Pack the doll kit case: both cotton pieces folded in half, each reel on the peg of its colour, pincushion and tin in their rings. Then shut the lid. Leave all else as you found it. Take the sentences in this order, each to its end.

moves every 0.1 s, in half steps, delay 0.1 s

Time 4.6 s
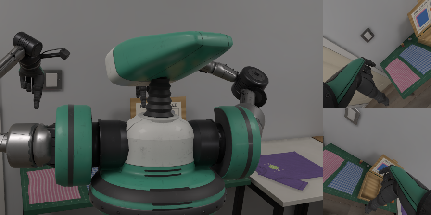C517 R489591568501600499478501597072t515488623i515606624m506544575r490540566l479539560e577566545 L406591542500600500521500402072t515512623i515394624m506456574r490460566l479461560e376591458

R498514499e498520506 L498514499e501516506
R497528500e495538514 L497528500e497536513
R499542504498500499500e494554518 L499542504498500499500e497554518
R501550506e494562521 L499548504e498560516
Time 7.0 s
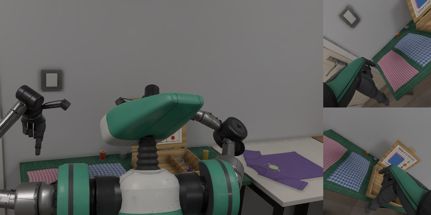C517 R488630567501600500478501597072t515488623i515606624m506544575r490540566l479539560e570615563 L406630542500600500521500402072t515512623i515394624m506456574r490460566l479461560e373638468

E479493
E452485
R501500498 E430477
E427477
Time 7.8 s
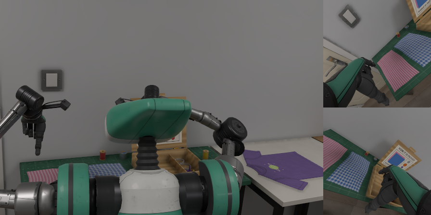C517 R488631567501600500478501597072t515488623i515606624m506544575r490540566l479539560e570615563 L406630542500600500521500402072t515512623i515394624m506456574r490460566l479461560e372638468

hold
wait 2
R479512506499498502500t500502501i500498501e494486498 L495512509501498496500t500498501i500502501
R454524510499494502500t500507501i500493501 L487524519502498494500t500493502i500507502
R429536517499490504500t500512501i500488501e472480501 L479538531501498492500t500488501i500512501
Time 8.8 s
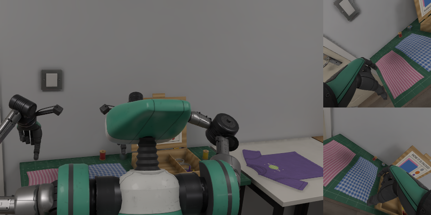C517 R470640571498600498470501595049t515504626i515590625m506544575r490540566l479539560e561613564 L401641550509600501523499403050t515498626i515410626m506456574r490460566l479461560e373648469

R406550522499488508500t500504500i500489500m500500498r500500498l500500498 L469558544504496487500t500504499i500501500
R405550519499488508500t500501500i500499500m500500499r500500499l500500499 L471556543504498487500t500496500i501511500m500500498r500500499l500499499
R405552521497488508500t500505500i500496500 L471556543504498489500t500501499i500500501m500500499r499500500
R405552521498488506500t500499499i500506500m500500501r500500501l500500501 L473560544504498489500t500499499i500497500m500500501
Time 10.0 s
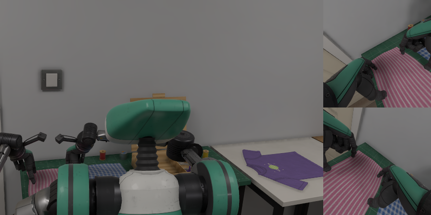C517 R424674580490599493452501588048t515504624i515589626m506544574r490540566l479539560e527630563 L392674569527596506527499404048t515496624i515411625m506456574r490460566l479461560e381671470

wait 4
L501498498
R500498500
hold
L500498500
hold
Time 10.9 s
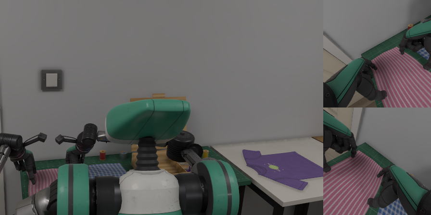C517 R424674580490599493452501588048t515504624i515589626m506544574r490540566l479539560e527630563 L392674569527596507527499404048t515496624i515411625m506456574r490460566l479461560e381671470

R499500497 L500502500500502500500
R501512492 L502514501500504500500
R500524487 L505526504502506501500
R501528492 L505530504
R499524497 L502526501500502500500
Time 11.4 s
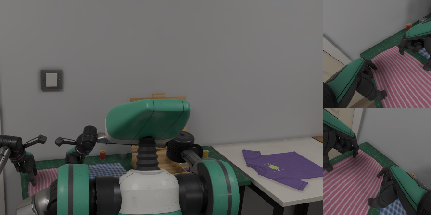C517 R424677579490599493452501588048t515504624i515589626m506544574r490540566l479539560e527632563 L392678570527596506524500403048t515496624i515411625m506456574r490460566l479461560e382673469

R500522500 L500522500
R501520498 L500520500
L501514498
R500512500i500499500
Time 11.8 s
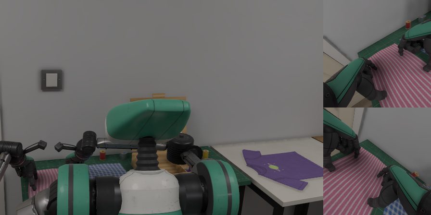C517 R424680578489599494452500588048t515505624i515590625m506544574r490540566l479539560e527633563 L392681569527596507524500403047t516496624i515410625m506456574r490460566l479461560e382675468

R499512502
hold
R499512502499500497500t499504500i499497500 Lt499496500i499504500
Rt500509500i500491500 L502512501t499491500i499509500
Rt500513500i500487500 Lt499487500i499513500
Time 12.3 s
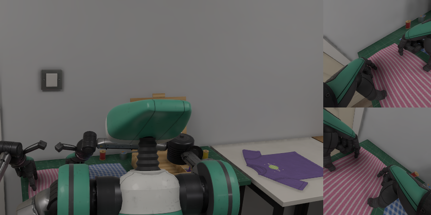C517 R423681578490599493452501588048t515505624i515590625m506544574r490540566l479539560e526633563 L393681569527596506524500403047t516495624i515410625m506456574r490460566l479461560e382675468

R497510501i500497500 L501512503t500486500i500513500
Rt500513500i500499500 Li501513500
R498512499t500512500 L501512503i501512500
R497512501t500512500 Lt500488500i500512500
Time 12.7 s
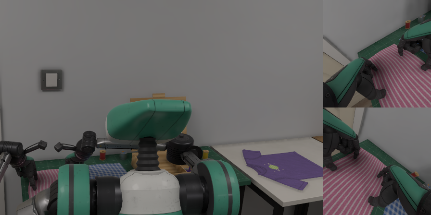C517 R423680578490599493452501588043t515509624i515589625m506544574r490540566l479539560e526633563 L393681569527596506524500403040t515491624i515418625m506456574r490460566l479461560e382675468

R495512503 Lt500488500i500512500
Li500512500
R495512503 Lt500489500i501513500
Rt501500500i501497501 L501514503t499489500i500508500
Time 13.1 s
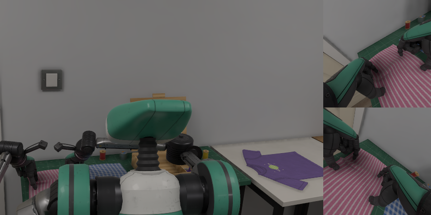C517 R423680578490599493452502588041t514511625i514590625m506544574r490540566l479539560e526633563 L393681569527596507524500403032t516486625i515423626m506456574r490460566l479461560e382675468

R495512503t502517498i502480500m500500498r500500498l500500499 L502514501t499489500i500502499
R494512500t503535492i504463494m500500497r500500497l501500497 Lt499488500
Rt505547486i506452487m500500497 L501514503t500491498i501514497l500500499
Rt504538484i506455482m500500497r500500497l501501497 Lt502475492i504530491m500500497r500500497l500500497
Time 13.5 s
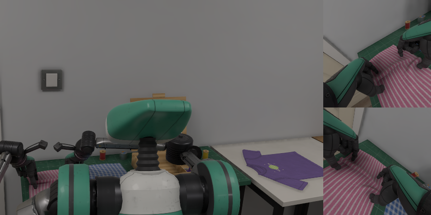C517 R422681578490599494452501588007t516534621i516568624m506544572r490540564l479539558e525633563 L393680569527596506524500403023t515480626i515426625m506456574r490460566l479461560e382674469

Rt503525488i503473486m500500497r500500497 Lt504459483i507542482
Rm500500497r500500497l500500498 Lt504457480i507534481m500500497r500500497l501500497
R499504502t503525487i503473486m500500497r500500497l500500498 Lt502471486i504521488m500500497r500500497l501500497
Rt504528486i505470484m500500497l500500498 Lt503470485i505523487m500500497
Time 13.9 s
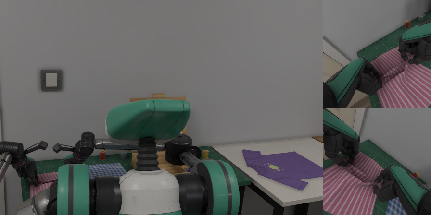C517 R422681578490599493452501588000t516542619i517557622m506544568r490540561l479539555e525633563 L393681569527596506524499403000t517465621i518451619m506456571r491460563l479461556e382675468

Rt504528485i505469483m500500497r500501497l500501498 Lt503467483i505526485m500500497r499500497l500500498
Rt505529484i506468482m500500497l500501498 Lt503467483m500500497r499500497l500500498
Rt504528485i505470483 Lt503469485i505524486m500500497l500500498
Rt503523489i504475487m500501498r499501499l500501499 Lt502474489i504520490m500500497r500499497l500499498
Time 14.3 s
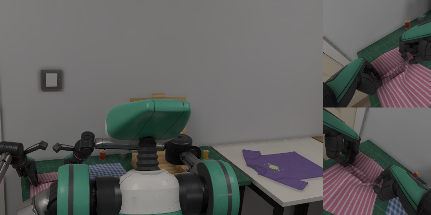C517 R422681578490599493452501588000t516542620i517557623m506544564r491541557l479541552e525633563 L393681570527596507524500403000t517465622i518451621m506456567r490460559l479460554e382675468

R501502504t502519493i503479491r499501499l500501499 L500502500t501478492i503516493m500500497
R501496504t502516494i502482492 L500496500t501480493i503514494l500499499
R499490502t501514495i501483493r500501499 L500490500t501481494i503513495m500499498r500499499l500499499
R500484500t502512496i502485494 L500484500
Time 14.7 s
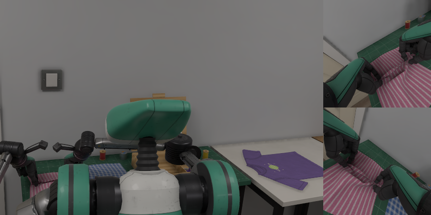C517 R422680578490599493452502588000t515543621i516558624m506545563r490542556l478542551e525633563 L393681570527596506524499403000t516465623i517452622m506456564r490459557l478459552e382674469

R501472498t501504500i501492498m500500499r500501499 L500474500t500487496i501508498r500499499l500499499
R500462500t501501500i501495499r500501499 L501464498t499492498i500502500r500499499
R500452500 L501452498r500498499
R502444501t501503499 L501442498t500492498
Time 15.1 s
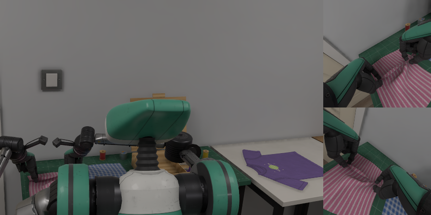C517 R422674578490599493452502588000t515542622i516558624m506545562r490543556l478542551e525629562 L393674570527596506524499403000t515465624i517451624m506455563r490458556l478458551e380671471

R502444501m500500501 L500444500i501504499
R501454498t500503500e501462492 L500454500r499500501
R499472497r500500501e498470493 L500474500
R500488500e503486497 L500490500m500500501l500500501
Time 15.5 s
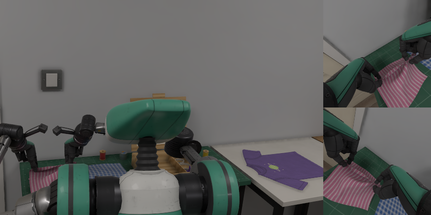C517 R422663578490599493452501588000t515541623i516557624m506545563r490543556l478542551e525622561 L393664570527596506524499403000t515464624i517450625m506455563r490457556l478458551e378665474

hold
hold
Rm500500501 L501500498
hold
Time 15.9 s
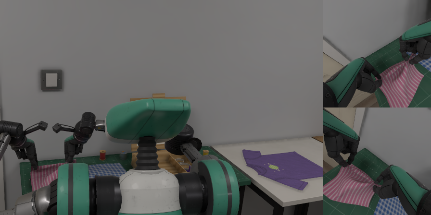C517 R422663578491599493452502588000t515541623i516557624m506545563r490543556l478542551e525622561 L393663570527596506524499403000t515464624i517450625m506455563r489457557l478458551e378665474

hold
hold
hold
R508474501497500501500 L509474503502502501500
